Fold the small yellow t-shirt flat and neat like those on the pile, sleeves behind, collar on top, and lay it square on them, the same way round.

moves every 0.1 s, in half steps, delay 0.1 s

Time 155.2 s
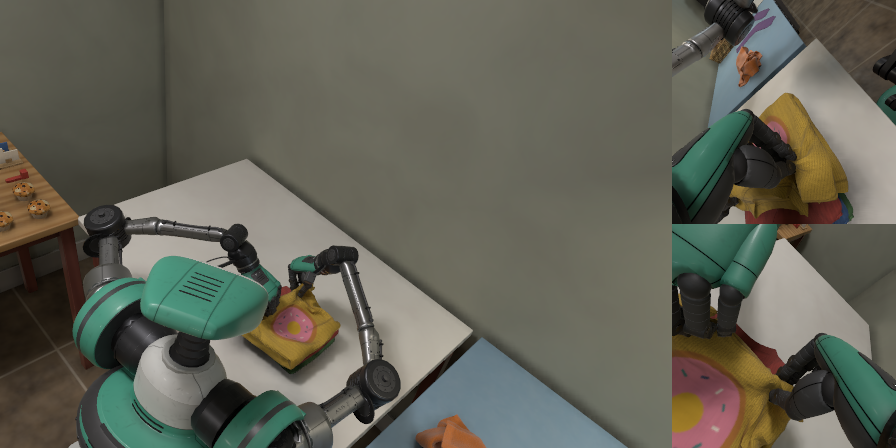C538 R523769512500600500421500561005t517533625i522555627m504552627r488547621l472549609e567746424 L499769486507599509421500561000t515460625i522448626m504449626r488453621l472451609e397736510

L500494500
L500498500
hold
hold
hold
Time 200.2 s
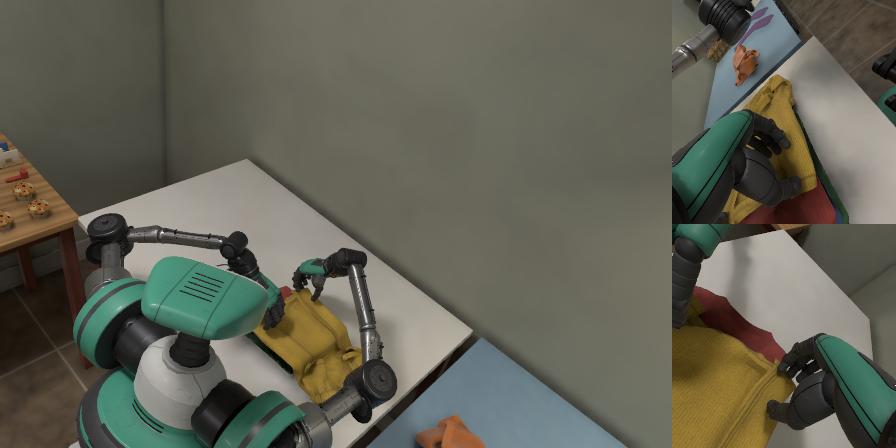C538 R530775516500600500421500561037t515521625i521573625m504573625r488573622l473575609e566748425 L500774484507599508421500561037t515479624i521428625m504427625r488426622l473424609e398743511

R500514498 L502518498
R500512498 L500514498
R500506500 L500508498
hold
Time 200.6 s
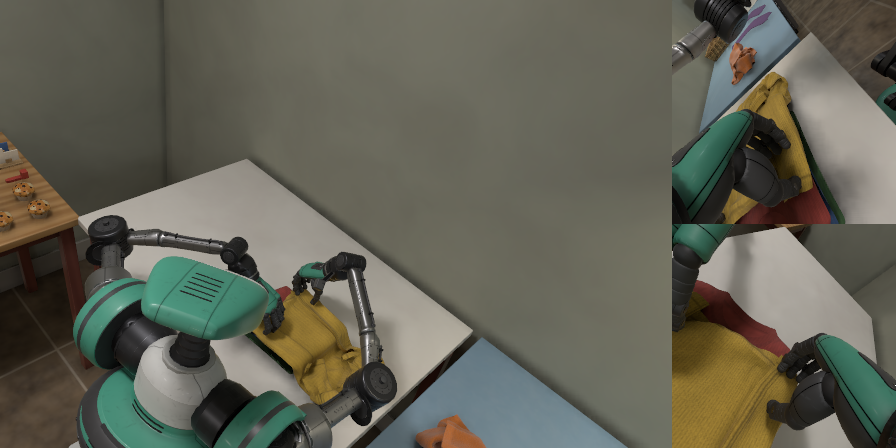C538 R530778516500600500421500561037t515521625i521573625m504573625r488573622l473575609e566749424 L500778483507599508421500561037t515479624i521428625m504427625r488426622l473424609e398744511

L500500500
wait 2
R500502500t500504500i500498500m500498500r500497500l500498500 L500500500t500497500i500503500m500503500r500503500l500503500
Rt500507500i500495500m500496500r500494500l500496500 L500502502t500495500i500505500m500505500r500506500l500505500
R498504500m500496500 L498504502t500495500i500505500m500505500l500505500
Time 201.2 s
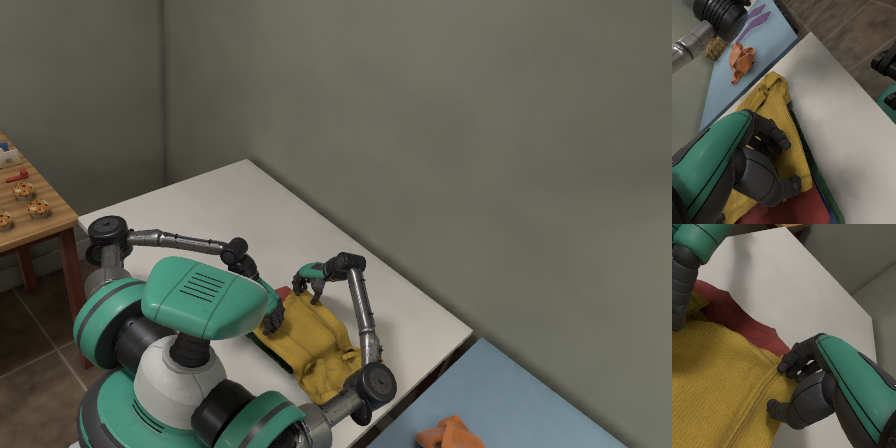C538 R530778516500600500421500561035t515522625i521572625m504572625r488572622l473574609e566750424 L500778484507599508421500561034t515478624i521429625m504429625r488428622l473426609e398744511

Rt500506500i500495500m500496500r500494500l500496500 Lt500496500i500505500m500505500r500506500l500505500
Rt500505500i500495500m500496500r500494500l500495500 Lt500496500i500505500m500505500r500506500l500505500
R498502502t500506499i500495500m500496500r500494500l500495500 Lt500496500i500505500m500505500r500506500l500505500
Rt500506499i500495500m500495500r500494500l500495500 L500500502t500496500i500505500m500505500r500506500l500505500
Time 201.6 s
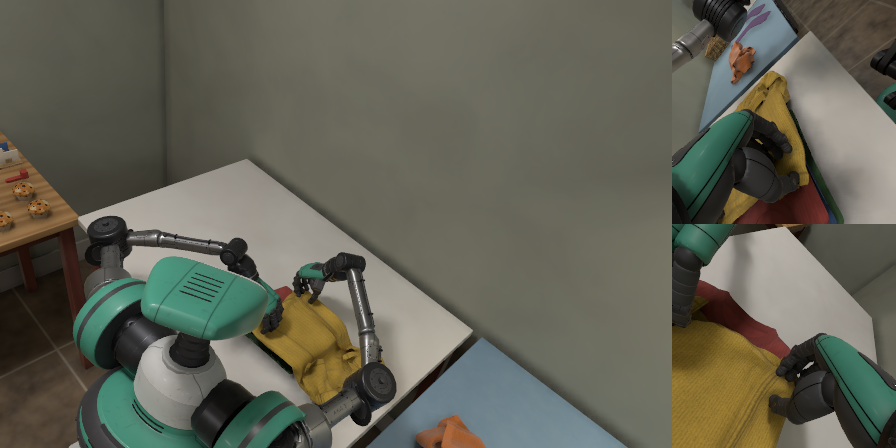C538 R530778516500600500421500561023t515528625i521566625m504567625r488564622l473568610e566750425 L500779484507599508421500561023t515473624i521435626m504435625r488436622l473433609e398745510

Rt500506500i500495500m500495500r500494500l500495500 L498500502t500495500i500506500m500505500r500506500l500505500
Ri500494500m500495500r500494500l500494500 Lt500495500i500506500m500505500r500506500l500505500
R500502500t500505500i500494500m500495500r500494500l500494500 Lt500495500i500506500m500505500r500506499l500505500
R500502502t500507499i500493499m500495500r500494500l500494500 L498502502t500495500i500507500m500505500r500506499l500505500
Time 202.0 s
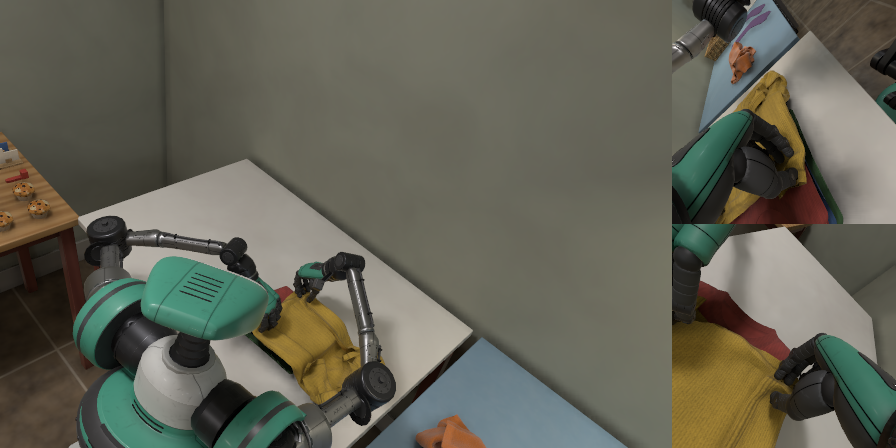C538 R529778517500600500421500561014t515532625i521560626m504561625r488556622l472561610e566750425 L500779484507599508421500561011t515468625i521441626m504441625r488443622l473439609e397744510

Rt500508499i500493499m500495500r500494499l500494500 Lt500495500i500507500m500505500r500505500l500505500
Rt500507499i500494500m500495500r500494499l500494500 L498500502t500494500i500508499m500505500r500504500l500505500
Rt500507500i500495500m500495500l500494500 Lt500494500i500509498m500506500r500505500l500505500
Rt500507500i500494499m500494500l500494499 Lt500493500m500506500l500505500
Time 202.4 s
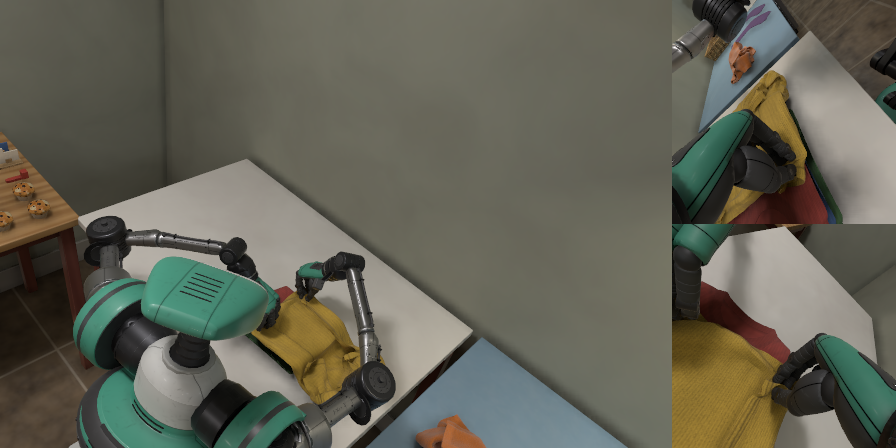C538 R529778517500600500421500561003t515537625i521554626m504556626r488549621l472554610e565750425 L500779484507599508421500561001t515463625i521448626m504447626r488450622l472446609e397745510

R500500500t500504499i500493498m500494499 L500498500t500492499m500506499l500505500
R500496502t500503498m500493499 L498492500t502479493i499510496m501506497l500503500
R500490504t501513496i499494498m500496498 L496486500t504463483i497518492m501511494
R500484504t503530489i498487495m501493496 L496484498t506453473i496524487m501514492
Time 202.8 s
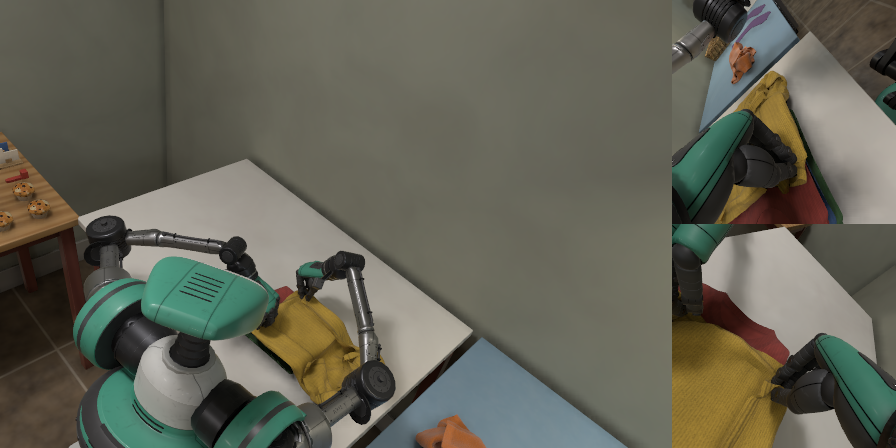C538 R529778517500600500421500561000t515536626i522551626m504551626r488547621l472549609e565749425 L499778484507599508421500561000t515463626i522451625m504450627r488453622l472451609e397744510

R500482504t505543478i497480490m501490493 L494484496
R500482504t506546474i496475487m501488493 L494484496
R500482504 L496482498
R500482504 L496482498
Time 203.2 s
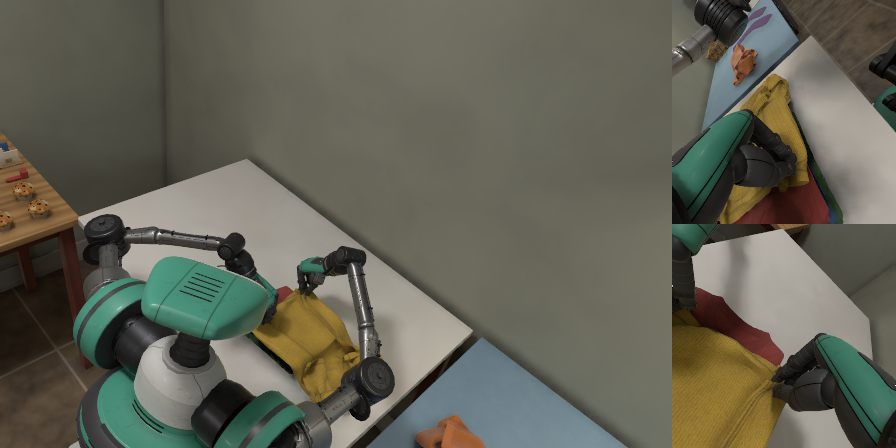C538 R529774518500600500421500561000t514541625i522553626m504552626r488547621l472549609e564748427 L498774484507599508421500561000t515461625i522451625m506451626r488453622l472451609e396743510

R502484504 L496484498
R500490502i496474487 L496490498
hold
hold
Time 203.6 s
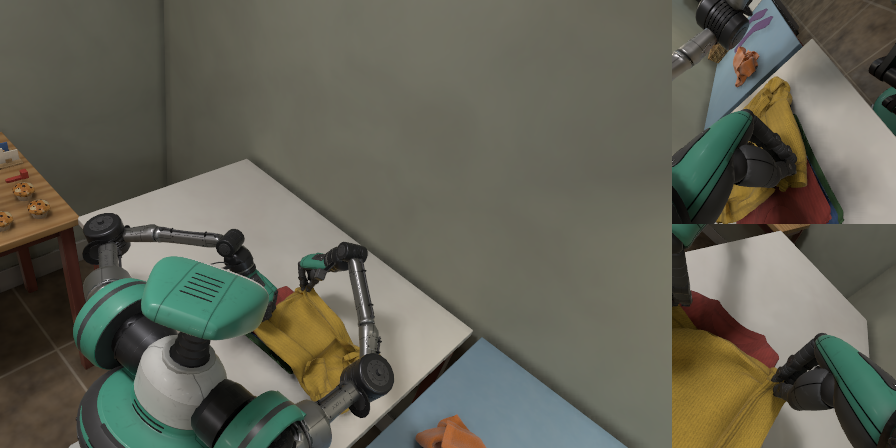C538 R529772519500600500421500561000t514542625i522553626m504552626r488547621l472549609e564746428 L497772483507599508421500561000t515461625i522451625m506451626r488453622l472451609e396742510

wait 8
R500496502 L496496498
R500492508 L492492498
R498488512 L490490496
R496488512 L488488496
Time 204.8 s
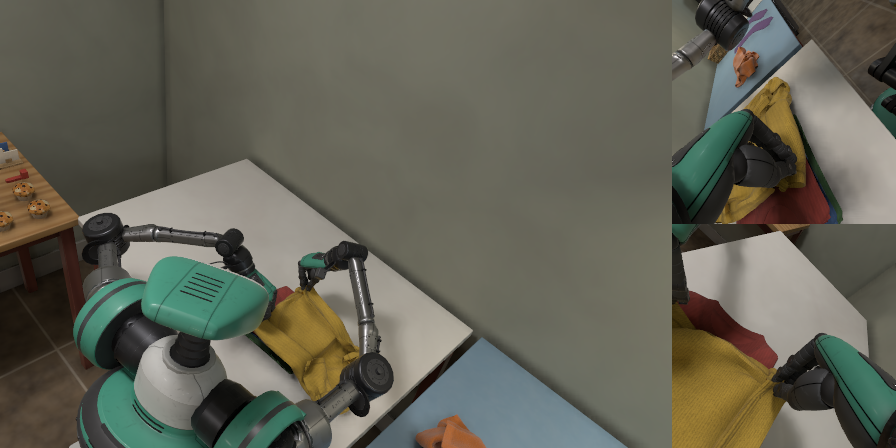C538 R530771520500600500421500561000t514542625i522553626m504552626r488547621l472549609e563745428 L497771483507599508421500561000t515461625i522451625m506451626r488453622l472451609e395742510

R496490514 L486488496
R494490516 L486490496
R494492518 L484492496
R494494518 L482494496
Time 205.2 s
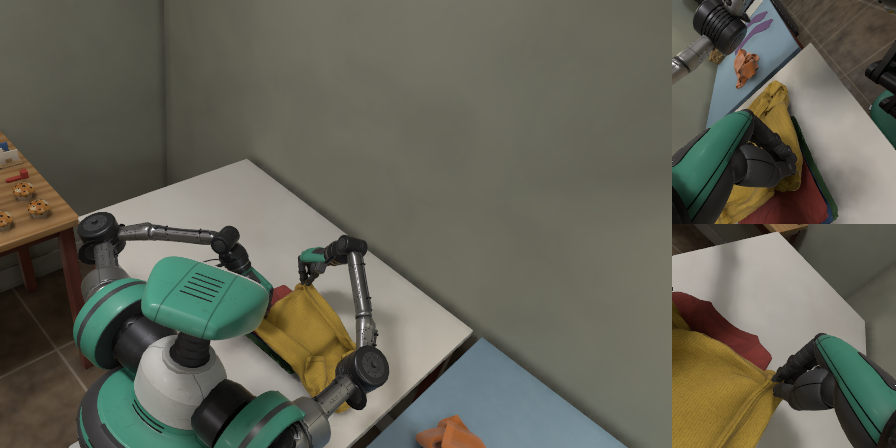C538 R529769523500600500421500561000t514542625i522553626m504552626r488547621l472549609e560743431 L494769483507599508421500561000t515461625i522451625m506451626r488453622l472451609e393741509

R494496518 L482496496
R494498518 L482498496
R494500518 L482500498500500502500
R492500518 L482502498
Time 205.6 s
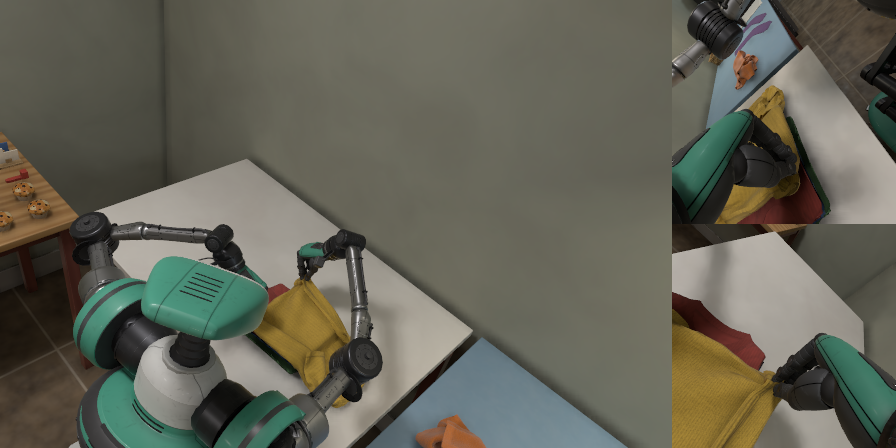C538 R528768527500600500421500561000t514542625i522553626m504552626r488547621l472549609e556742435 L490768482507599508421500561000t515461625i522451625m506451626r488453622l472451609e389740507

R492500516 L484502498
R492502514 L484502498
R492504512 L486502500
R494502510 L490502500
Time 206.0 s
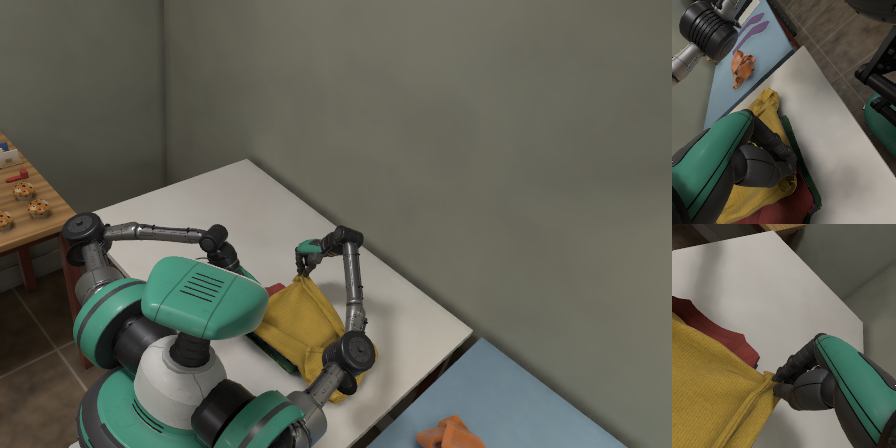C538 R526769530500600500421500561000t514542625i522553626m504552626r488547621l472549609e552740437 L487769482506599508421500561000t515461625i522451625m506451626r488453622l472451609e386740505

R498502506 L494502500
R500500502
hold
hold
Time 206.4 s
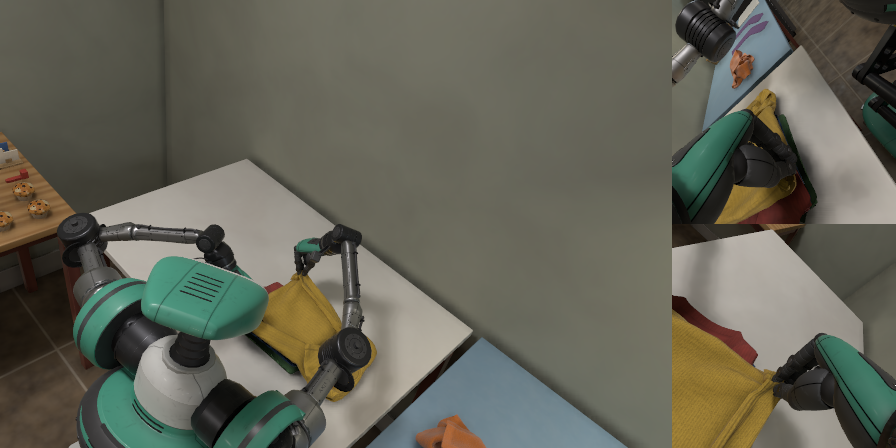C538 R526769532500600500421500561000t514542625i522553626m504552626r488547621l472549609e550740439 L485769482506599508421500561000t515461625i522451625m506451626r488453622l472451609e384740504

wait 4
R498494494 L502494498
R494488486 L504488496
R494484482e520496488 L504484494
R492484480e520494488 L504484494
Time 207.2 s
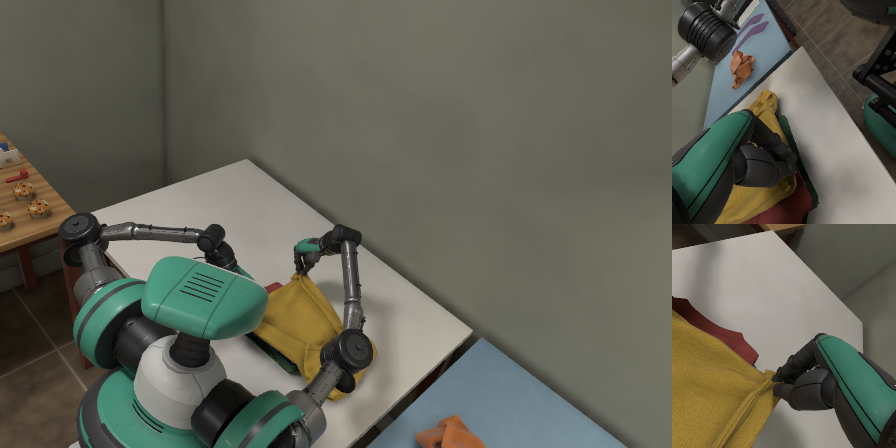C538 R525768531500600500421500561000t514542625i522553626m504552626r488547621l472549609e552740438 L486768482506599508421500561000t515461625i522451625m506451626r488453622l472451609e385740504

R492484480 L506484496
R492486480 L506486496
R492486480 L506488496
R492488480 L506488496
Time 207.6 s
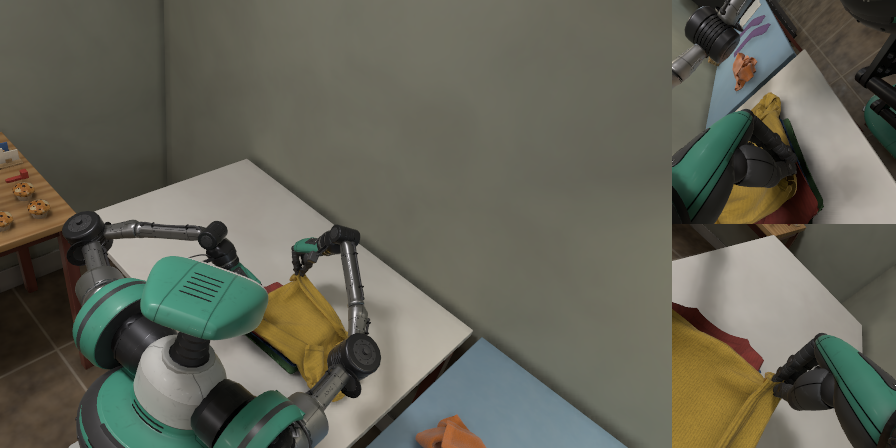C538 R523765526500600500421500561000t514542625i522553626m504552626r488547621l472549609e556740435 L487765481506599508421500561000t515461625i522451625m506451626r488453622l472451609e387739505

R492490480 L506488496
R492492482 L504492498
R492494486 L504494500
R490496490 L504496502
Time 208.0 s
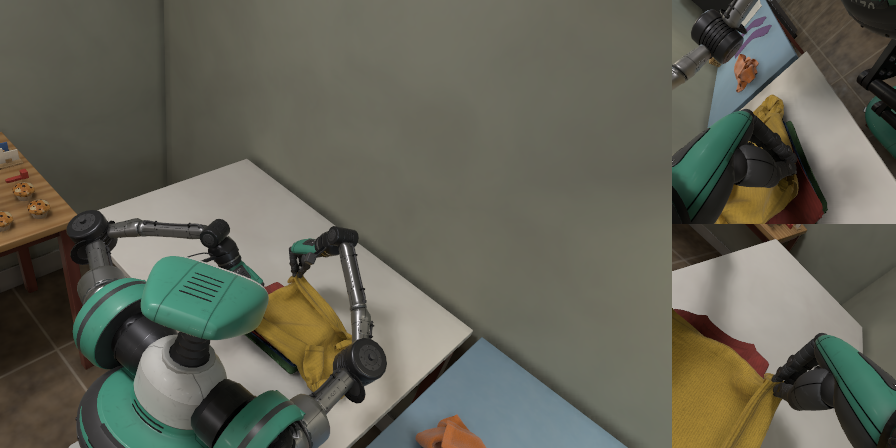C538 R522763522500600500421500561000t514542625i522553626m504552626r488547621l472549609e559740432 L488763480506599508421500561000t515461625i522451625m506451626r488453622l472451609e389739507

R492500494498500502500 L504500504502500498500e500494500
R494506496 L506506508
R494512498498500502500 L508512514502500498500
R492516500498500502500 L510518518502500498500
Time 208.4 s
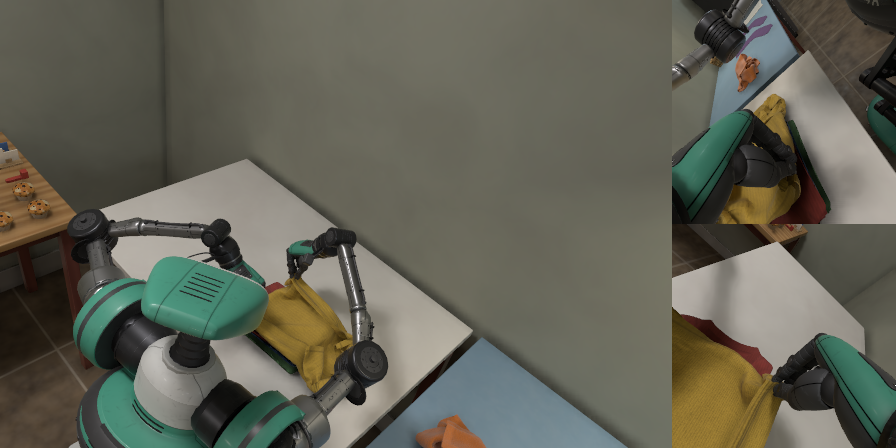C538 R520763521500600499421500561000t514542625i522553626m504552626r488547621l472549609e559741432 L489763481507599509421500561000t515461625i522451625m506451626r488453622l472451609e389738507

R492520500498500502500 L510520518504500498500
R492520498498500502500 L510520518
R494518496496500502500 L512518520502500498500
R494516494 L512516518502500498500
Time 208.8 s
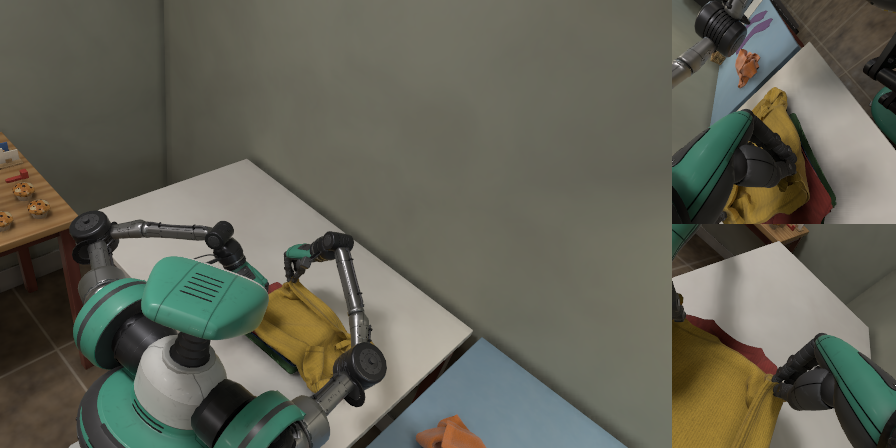C538 R518767521498600498421500561000t514542625i522553626m504552626r488547621l472549609e559743432 L492767485508599511421500561000t515461625i522451625m506451626r488453622l472451609e390740507

R492514494498500502500 L510516518504500498500
R492514492498500502500 L510514518504500498500
R492514490498500502500 L510512516504500498500
R492512490498500502500 L510512514
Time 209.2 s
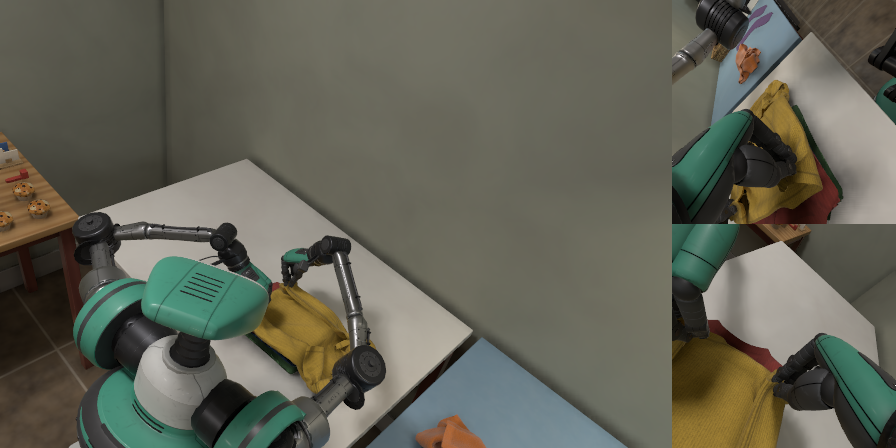C538 R517771520497600496421500561000t514542625i522553626m504552626r488547621l472549609e559746432 L494771489509599512421500561000t515461625i522451625m506451626r488453622l472451609e391741508

R492510492e506502494 L510512512502500498500
R492512492 L510512510
R494512492 L508510508
R494512492 L508510508
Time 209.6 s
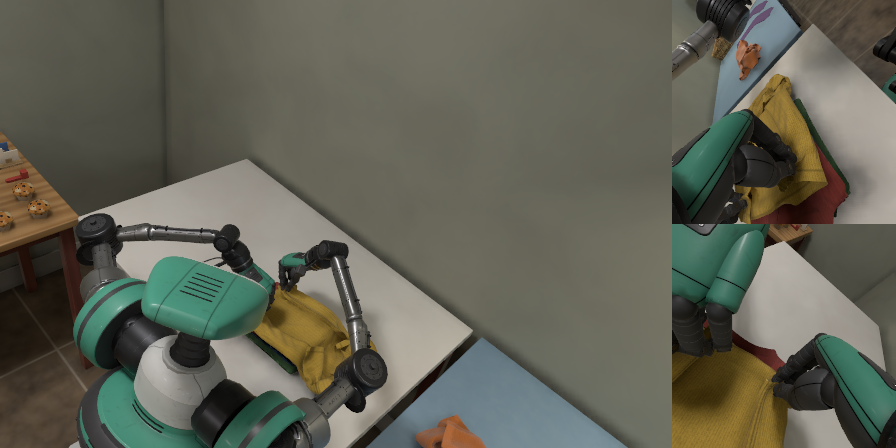C538 R515773518496600495421500561000t514542625i522553626m504552626r488547621l472549609e560747430 L497773492511598514421500561000t515461625i522451625m506451626r488453622l472451609e392742508

R496508492 L508510508
R496508492 L506510506
R496508494 L504508504
R494506494 L504506504
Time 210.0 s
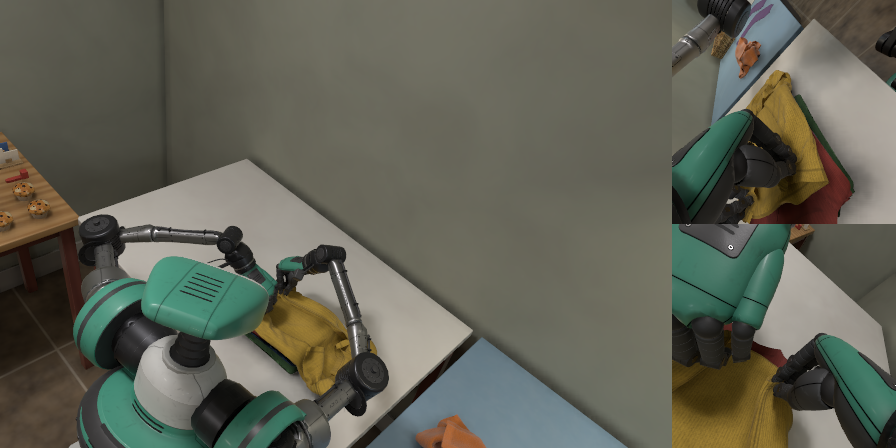C538 R514776516496600495421500561000t514542625i522553626m504552626r488547621l472549609e561748429 L498776494511598514421500561000t515461625i522451625m506451626r488453622l472451609e394743509

hold
hold
hold
hold
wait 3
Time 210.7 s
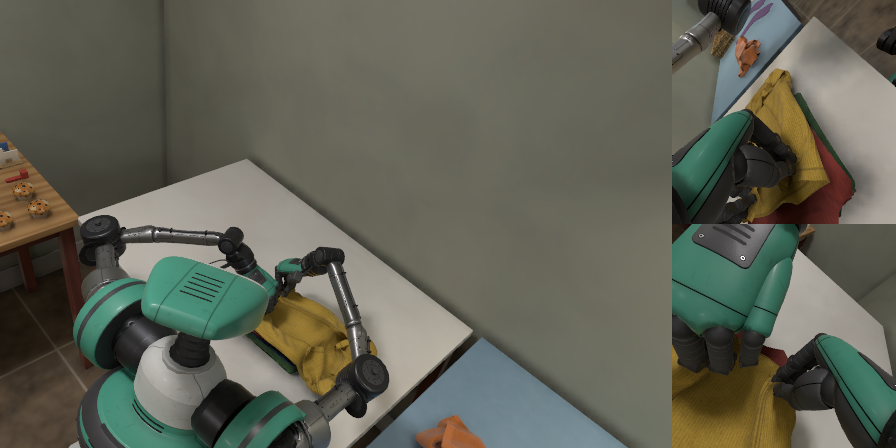C538 R513777515496600495421500561000t514542625i522553626m504552626r488547621l472549609e562749429 L499777494511598514421500561000t515461625i522451625m506451626r488453622l472451609e394744509

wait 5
R504498504
R508496508498500502500 L498498500t505465482i497516492m499506495r499495501l499495501
R510494512 L498498502t502492495i499496499m498489500r499483502l498484501
R510494512 L498498502t500516499i499478500m499480500r499475500l499477501
R510494512 L498498502t500525500i500477499m500478500r500481499l501479499
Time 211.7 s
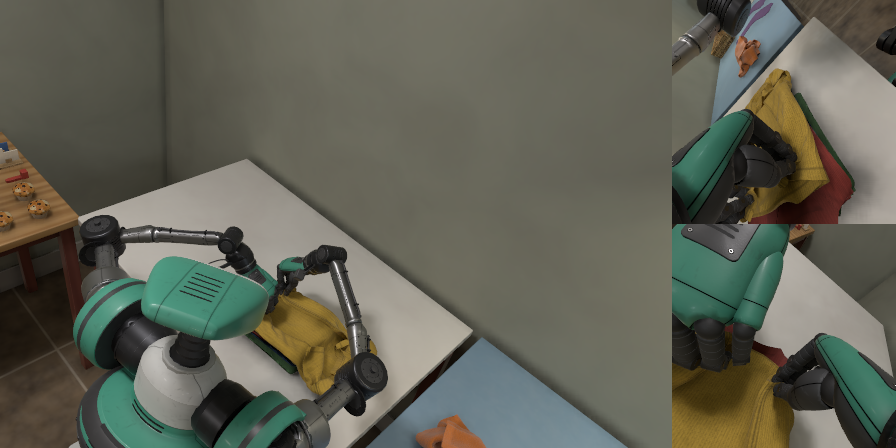C538 R515776517495600494421500561000t514542625i522553626m504552626r488547621l472549609e561749430 L499776494511598514421500561000t515458624i523448626m504447626r487446623l471445610e394743509

R510494512 Lt500525501i499480499m500485499r501491499
R510492512498502500500 L498498500t500511500i499492500m500493499r501494500l501494499
R508492510 L498496500
R508492508 L498496500
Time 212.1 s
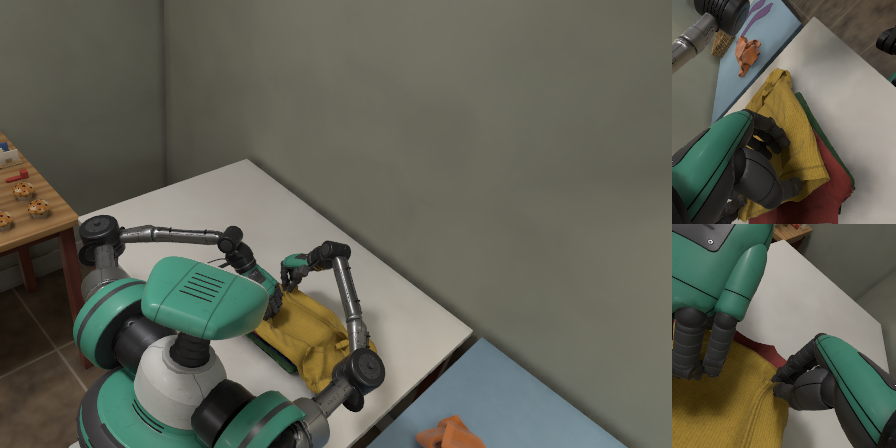C538 R517775520495600493421500561000t514542625i522553626m504552626r488547621l472549609e559747432 L498776495511598514421500561042t515482624i521424625m504425625r487427622l472424609e393743509

R508492508500500502500 L498496500t500499500i500501500
R506490508 L498492498
R504490506498500500500 L496488496498500502500
R502490502498500500500 L496484492
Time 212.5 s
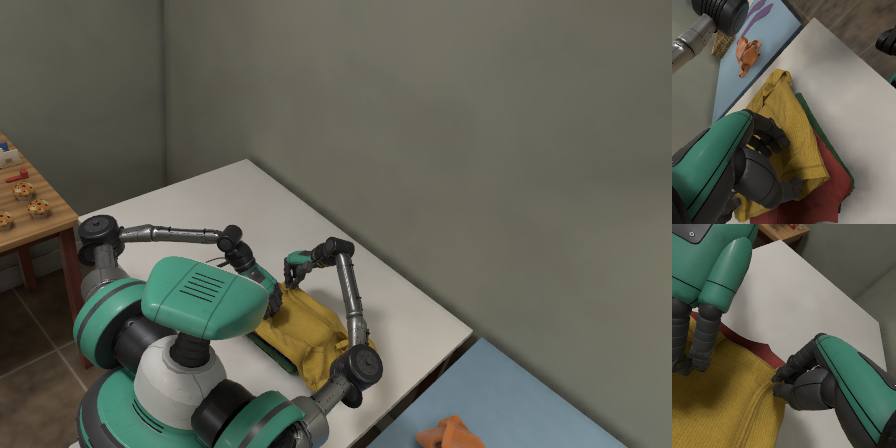C538 R519773521494600493421500561000t514542625i522553626m504552626r488547621l472549609e557746433 L498775495511598514421500561042t515482624i521425625m504425625r488424622l472423609e393743509

R500490500498500502500 L496480490498500502500
R498488498496500504500 L494476488498500502500
R496486496494500504500 L494472488498500500500
R494486492494500504500 L492474488496500500500
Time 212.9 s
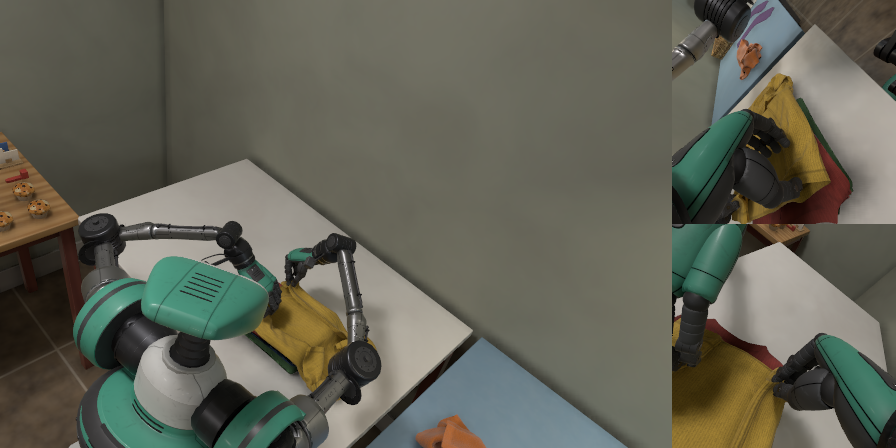C538 R519771522493599491421500561000t514542625i522553626m504552626r488547621l472549609e556744434 L497771493509599513421500561041t515481624i521425625m504425625r488424622l472423609e394742509

R492488490494500504500 L492478486
R492490488492500506500 L494478484494500500500
R492490486492500506500 L494476484494500498500e490486496
R490494486494500504500 L494476482492500496500e488486494
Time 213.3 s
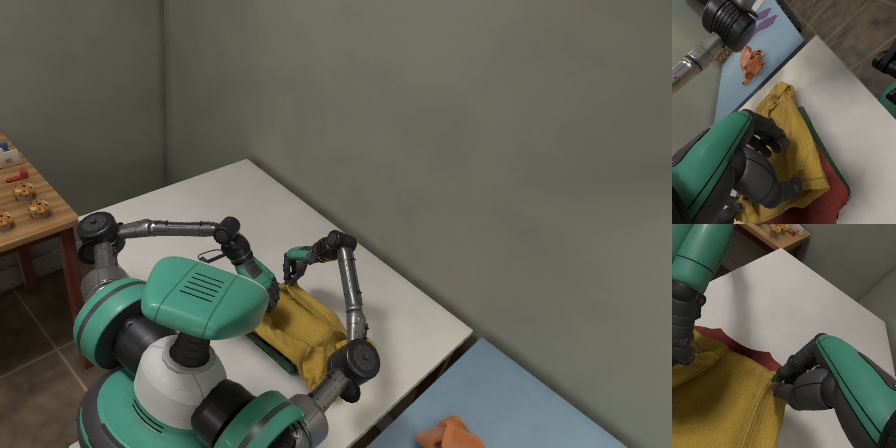C538 R517768519489598486421500561000t514542625i522553626m504552626r488547621l472549609e556744435 L495766490509599510421501561041t515481624i521425625m504425625r488424622l472423609e393741509

R488498486496500504500 L494476478492500496500e492494496
R488502484496500504500 L494478478492500496500
R488504484496500502500 L496480478494500496500
R486504484496500502500 L496482480494500496500
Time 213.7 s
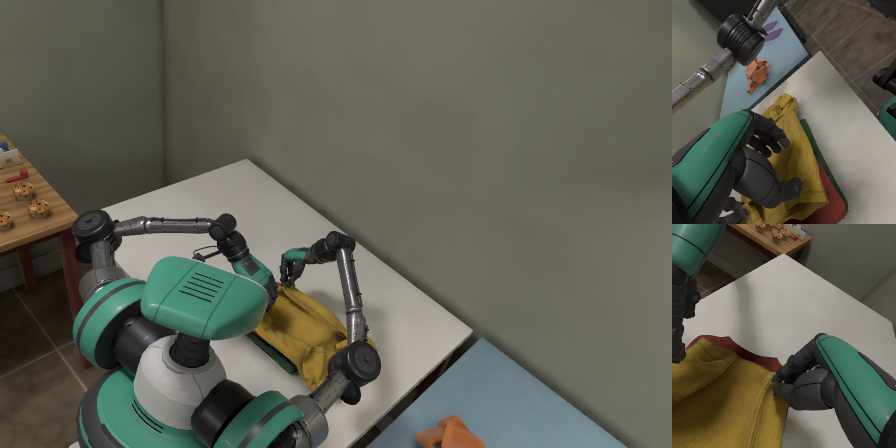C538 R515768516486597482421500561000t514542625i522553626m504552626r488547621l472549609e557745434 L494761485512599504421507561041t515481624i521425625m504425625r488424622l472423609e391739508

R486504484496500504500 L496484484494500496500
R488504486496500504500e508502494 L496488488492500498500
R492506490496500502500 L498492492492502498500
R494508494
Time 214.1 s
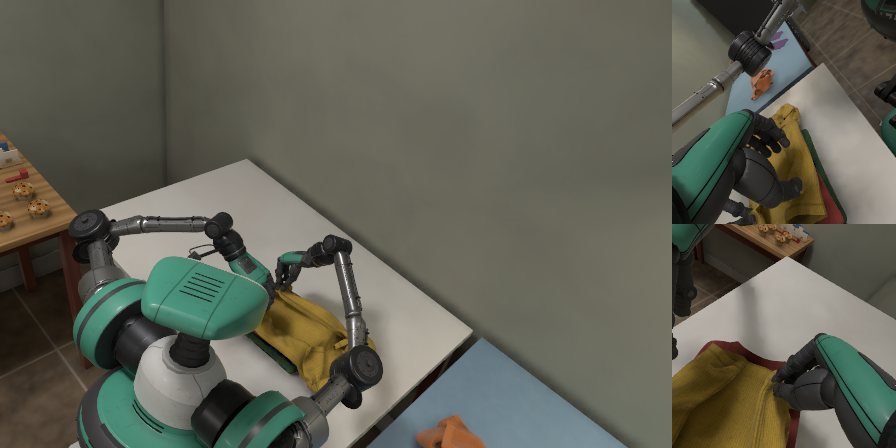C538 R512769513484597479421500561000t514542625i522553626m504552626r488547621l472549609e558746433 L493758482514599500421512561041t515481624i521425625m504425625r488424622l472423609e390739507

R496508496 L500498498498500498500
R498508498502500500500
R498510498504500498500
R498512498
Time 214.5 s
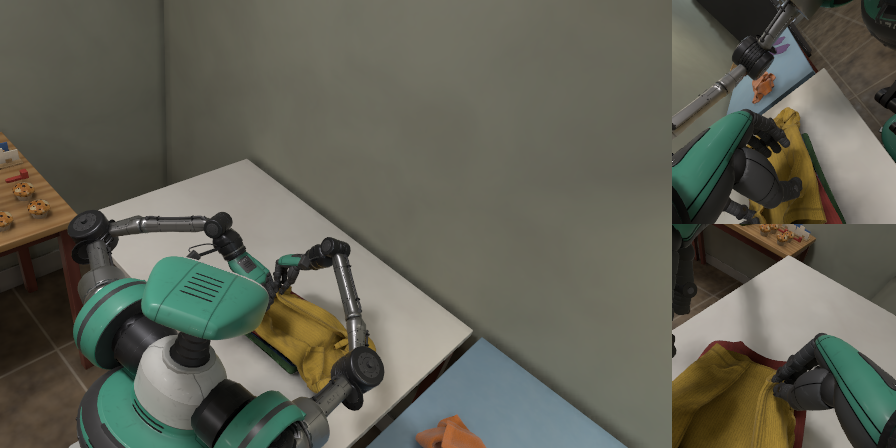C538 R511771512484596479421500561000t514542625i522553626m504552626r488547621l472549609e559747432 L493757481515599497422514561041t515481624i521425625m504425625r488424622l472423609e389739507

R498512498502502498500
R498510500504502498500
R498510500504500498500
R498510500
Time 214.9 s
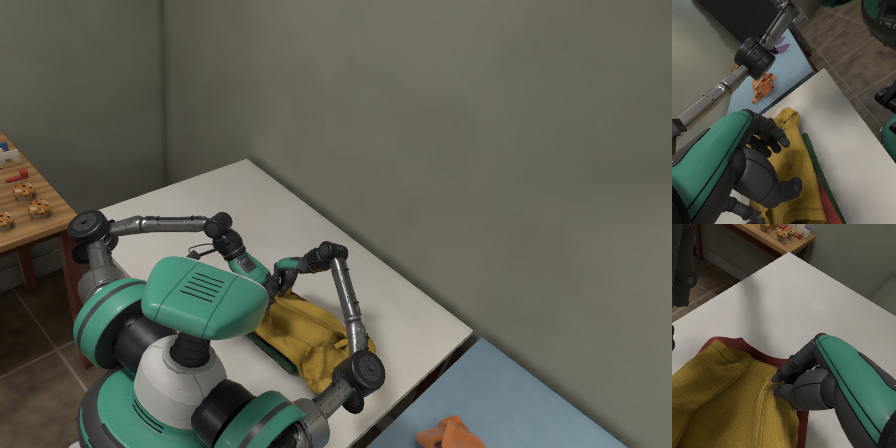C538 R511773512485597481421500561000t514542625i522553626m504552626r488547621l472549609e560749431 L493757481515599497422514561041t515481624i521425625m504425625r488424622l472423609e389739507

R498510498502500498500
R498510498
R498510500502500498500
hold
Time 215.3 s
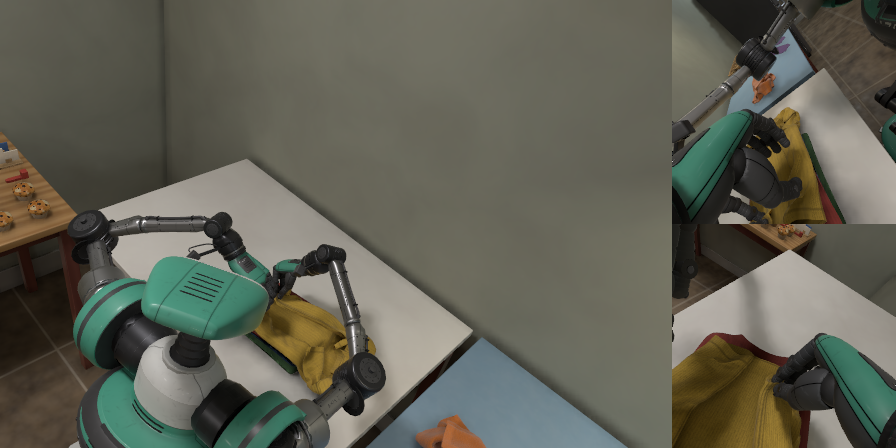C538 R510776512487598483421500561000t514542625i522553626m504552626r488547621l472549609e560750430 L493757481515599497422514561041t515481624i521425625m504425625r488424622l472423609e389739507

R500502500
hold
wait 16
R502500504504500498500
R504500508508500494500
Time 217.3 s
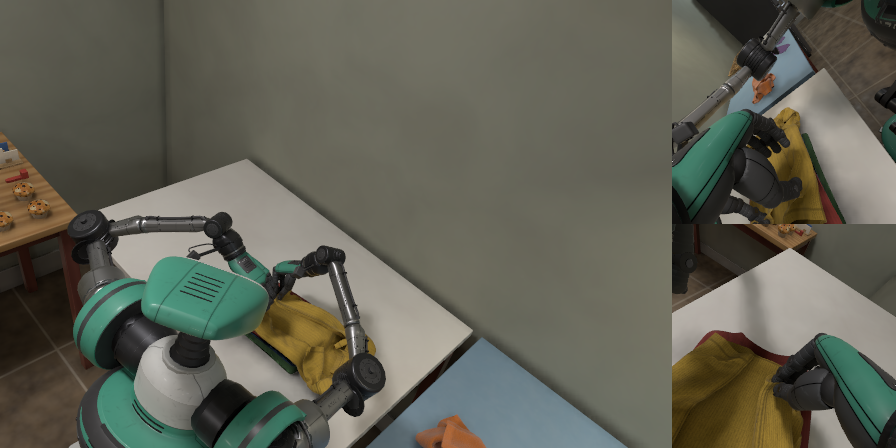C538 R510777512488598484421500561000t514542625i522553626m504552626r488547621l472549609e560750430 L493757481515599497422514561041t515481624i521425625m504425625r488424622l472423609e389739507

R506500508510500492500
R506500508512500492500
R506500508512500494500
R506500508510500494500 L500500500
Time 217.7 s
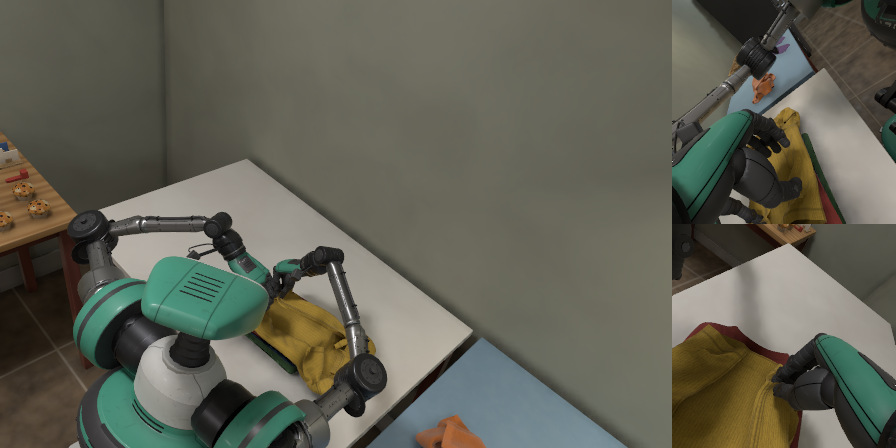C538 R512777515493599491421500561000t514542625i522553626m504552626r488547621l472549609e561750430 L493757481515599497422514561041t515481624i521425625m504425625r488424622l472423609e389739507

hold
hold
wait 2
Rt506537479i497478489m500490494r499502501l500502501
R498500502t503514492i499498498m500503498r499513502l498512502 L502498498
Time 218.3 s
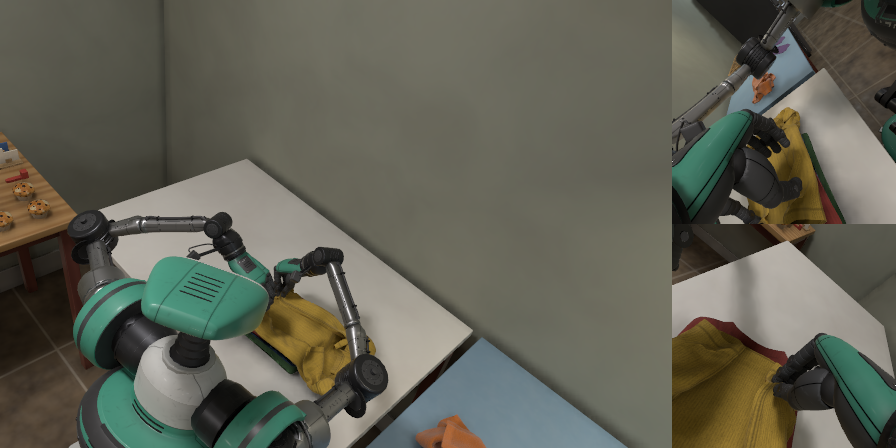C538 R513777515495600494421500561000t514542625i522553626m504552626r488547621l472549609e561750429 L493757481515599497422514561041t515481624i521425625m504425625r488424622l472423609e389739507

Rt501487499i499514499m500515499r499522501l500519501 L504498498
R498498502t501476500i499521500m501520500r499523501l501522500 L506498498
R498498502t501472501i499520499m500518500r501512499 L506498496
R496498502t500485500i500510499m500509500r502510499l501509499 L508498494
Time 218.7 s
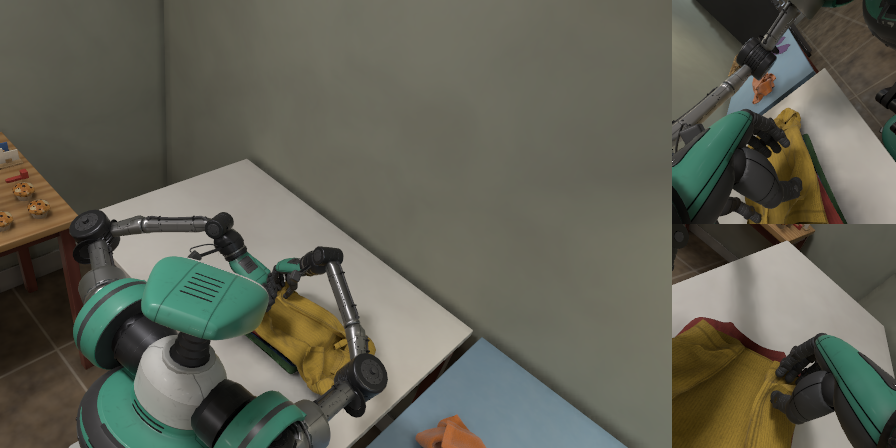C538 R512777516495600494421500561028t515527624i521570626m504570625r486570623l472571610e561750429 L494757481515599497422514561041t515481624i521425625m504425625r488424622l472423609e390739507

Rt500496500r501505499l501505499 L508498494502500500500
R498496500 L510498494
R500496500 L510498492
R500496500 L512498492
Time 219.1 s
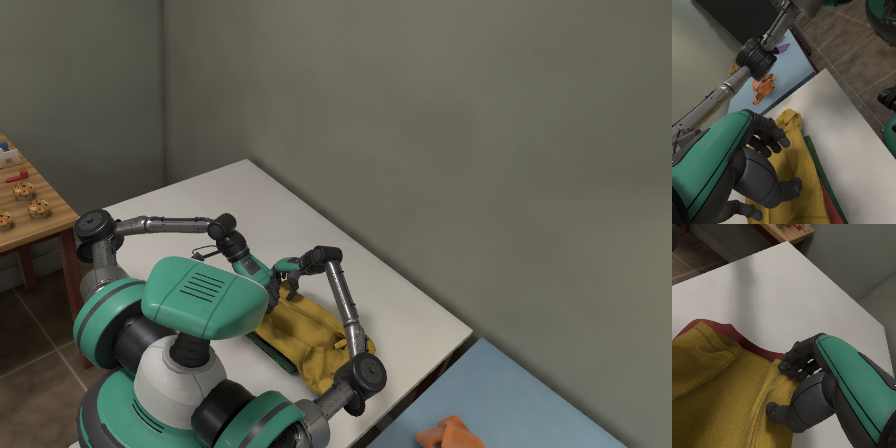C538 R512776516495600494421500561042t515518624i521576625m504575625r488576622l473578609e561749430 L496757480515599498422513561041t515481624i521425625m504425625r488424622l472423609e392739508

R500492500502500498500 L514498492500500498500
R502486500 L516498492
R504478500502500498500 L516500490
R504474498 L516500490
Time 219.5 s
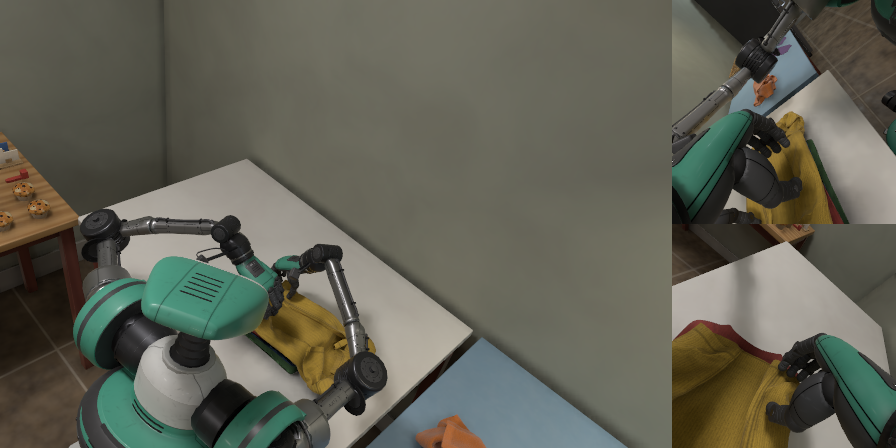C538 R512774516496600495421500561042t515518624i521576625m504575625r488576622l473578609e561749430 L499757478516599498422514561041t515481624i521425625m504425625r488424622l472423609e395739510

R504472498502500498500 L518498488
R506470498502500498500 L520498488
R512470498 L522498488502500498500
R518472496504500500500 L522500486
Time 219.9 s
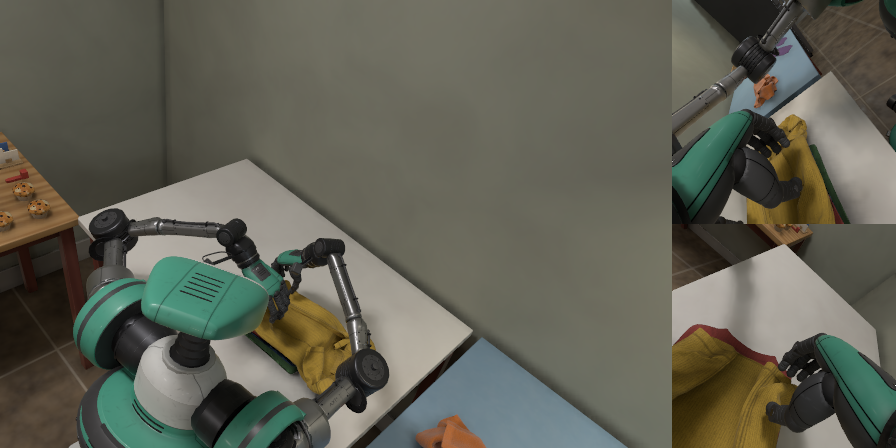C538 R513768516498600497421500561042t515518624i521576625m504575625r488576622l473578609e561746430 L503757475516599498422514561041t515481624i521425625m504425625r488424622l472423609e400739512

R528474488e520488482 L524500484
R540474478502500500500e528488474 L528500482
R556474469502500500500 L530500482
R564474463502500500500 L530502482e534492508
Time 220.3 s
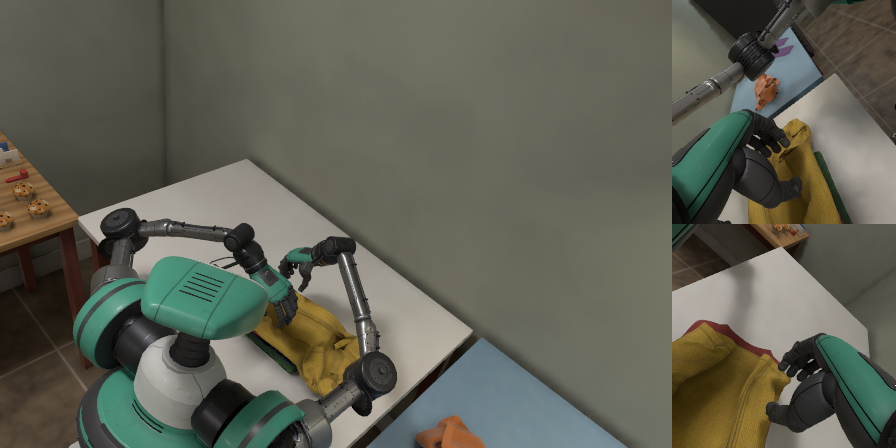C538 R520763513498600499421499561042t515518624i521576625m504575625r488576622l473578609e565743427 L508757472516599499422514561041t515481624i521425625m504425625r488424622l472423609e406739514

R570476461502500502500 L532500480
R570480461502500500500 L534500478
R566486461502500500500 L534502478
R562492463502500500500 L536502478
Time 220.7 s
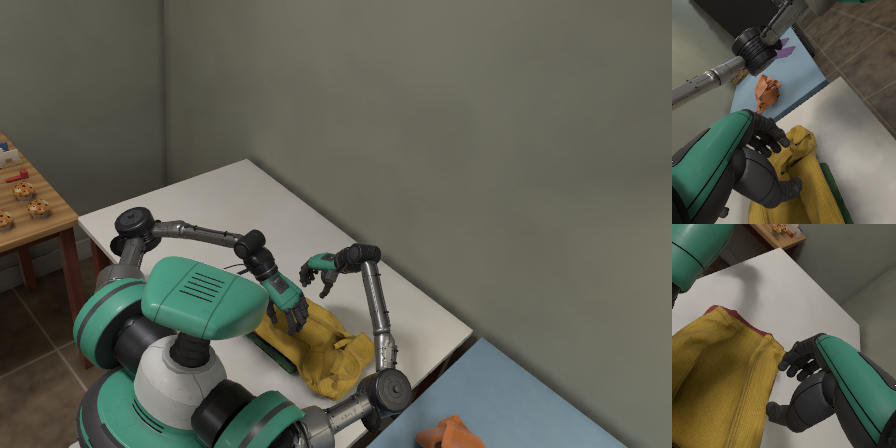C538 R535758504498600501421497561042t515518624i521576625m504575625r488576622l473578609e572744418 L515757467516599499422514561041t515481624i521425625m504425625r488424622l472423609e415738515

R558496467502500502500 L536502478
R554498470502500504500e522502462 L536502476
R550500472502500504500 L538502476
R548500472502500504500 L538502476
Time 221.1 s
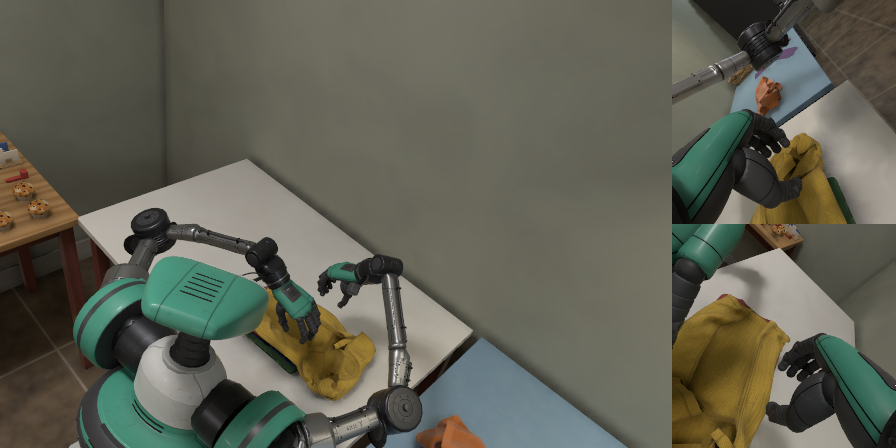C538 R547757497496600503421494561042t515518624i521576625m504575625r488576622l473578609e577745409 L523758462516599499422514561041t515481624i521425625m504425625r488424622l472423609e424737516

R546502472502500504500 L538502478
R544500472502500504500 L536502478502500498500
R542502474502500504500 L536502478e538488496
R540502476 L534502478
